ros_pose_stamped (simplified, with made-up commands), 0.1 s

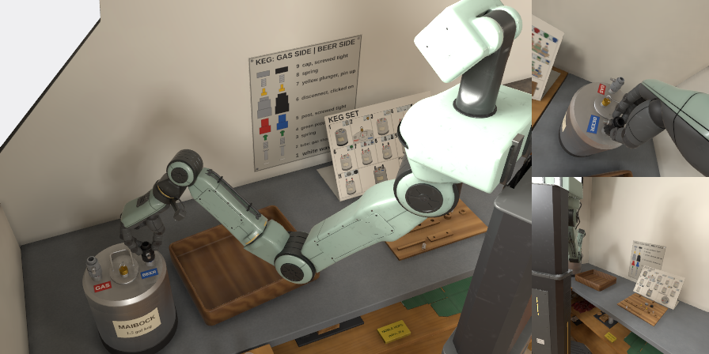R 668 266 1063, 1 1 -100, 73 68 1, 18, tips 19 35 149, 31 72 150, 8 72 150, -13 51 67. Base. Camera -234 819 2115, 51 -58 -64, -76 -64 -3
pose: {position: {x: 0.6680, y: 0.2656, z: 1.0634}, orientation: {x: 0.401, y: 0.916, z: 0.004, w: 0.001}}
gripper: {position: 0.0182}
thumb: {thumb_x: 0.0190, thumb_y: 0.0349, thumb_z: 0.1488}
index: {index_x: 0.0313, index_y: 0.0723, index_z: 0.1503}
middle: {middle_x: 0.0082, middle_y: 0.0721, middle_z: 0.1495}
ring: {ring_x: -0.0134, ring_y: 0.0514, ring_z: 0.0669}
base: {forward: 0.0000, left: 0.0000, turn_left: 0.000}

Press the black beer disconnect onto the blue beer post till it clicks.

pose: {position: {x: 0.6669, y: 0.2657, z: 1.0514}, orientation: {x: 0.401, y: 0.916, z: 0.002, w: -0.001}}
gripper: {position: 0.0029}
thumb: {thumb_x: 0.0230, thumb_y: 0.0539, thumb_z: 0.1438}
index: {index_x: 0.0283, index_y: 0.0593, index_z: 0.1463}
middle: {middle_x: 0.0080, middle_y: 0.0665, middle_z: 0.1474}
ring: {ring_x: -0.0133, ring_y: 0.0514, ring_z: 0.0668}
base: {forward: 0.0001, left: 0.0000, turn_left: 0.000}
